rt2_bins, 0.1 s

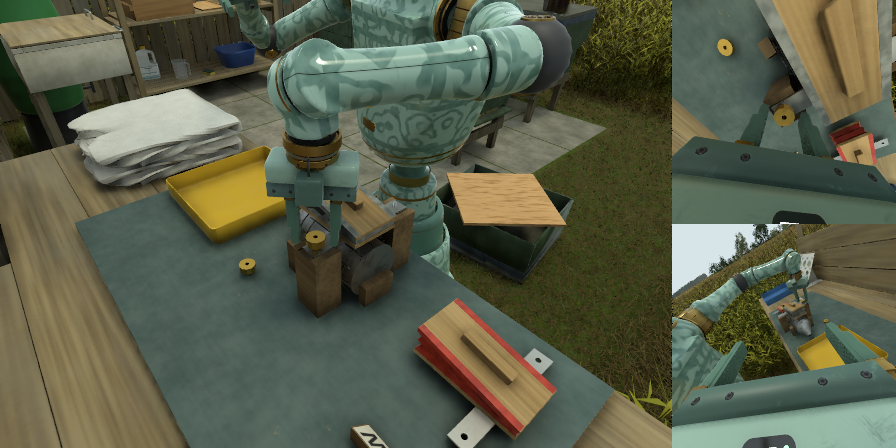R 402 -57 1236, 5 98 -21, 99 -8 -13, 110. L 513 476 1037, 1 -1 -100, -85 53 -1, 42. Base. Camera 683 891 1397, -35 -71 -61, -90 44 0

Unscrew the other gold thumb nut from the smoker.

0 128 128 128 128 128 128 0 128 128 127 128 128 128 217 128 128 128
